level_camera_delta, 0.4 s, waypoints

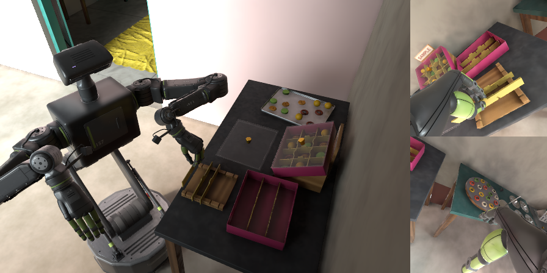R -357 817 505, 0 100 0, 69 0 -73, 96, tips 15 -12 123, 21 106 124, 4 106 125, -13 107 122, -28 104 102. L -61 933 829, 6 100 -4, -91 7 42, 0, tips 15 -39 124, 23 -53 125, 6 -53 125, -10 -42 56, -22 -42 51. Base. Camera 1053, -1 69 72, 100 2 0

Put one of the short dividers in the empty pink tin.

R500499500500500500500 L500489500t501489496i499505498m499505497r499499499l501501501
